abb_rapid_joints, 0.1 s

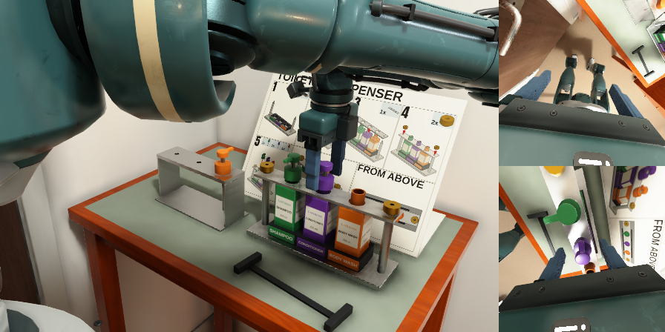R joints 60 68 -72 105 -104 83 -20, 419 -351 918, 0 -1 -100, 83 -56 0, 65. L joints 167 9 -138 129 -20 49 -126, 279 74 1137, 0 0 -100, 0 -100 0, 110. Torso joints 455. Base. Camera -291 -303 1257, 90 10 -42, 12 -99 1
T_ROB_R: MoveAbsJ [59.9,68.1,-72.5,105.2,-103.6,83.0,-19.9], vmax, fine, tool0;
T_ROB_R: g_MoveTo 65.3;
T_ROB_L: MoveAbsJ [166.9,8.9,-137.8,128.9,-20.5,48.9,-125.6], vmax, fine, tool0;
T_ROB_L: g_MoveTo 110.0;
Set_torso [455.3];
Set_base [0.0,0.0,0.0];

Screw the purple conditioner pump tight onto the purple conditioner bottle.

T_ROB_R: MoveAbsJ [60.4,68.2,-73.0,104.9,-103.0,82.7,-47.3], vmax, fine, tool0;
Set_base [0.1,0.0,0.0];
